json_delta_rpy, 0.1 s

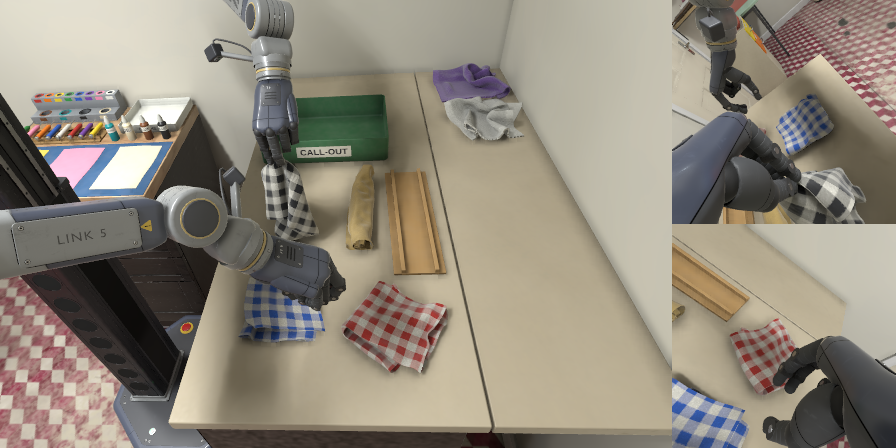R 512 -251 127, -1 10 -99, 100 6 -1, 32, tips 15 23 125, 24 70 126, 6 70 125, -10 41 66, -22 40 59. L 433 1 198, 0 0 -100, -4 100 0, 0, tips 12 -39 125, 23 -46 124, 3 -48 125, -10 -43 56, -22 -42 51. Base. Camera 602 -631 641, -8 71 -70, 100 4 -7

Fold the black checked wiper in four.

{"right": {"grip": 0.33}, "left": {"position": {"x": -0.6, "y": 2.4, "z": 7.2}, "rotation": {"roll": -0.1, "pitch": 0.0, "yaw": 0.8}}}
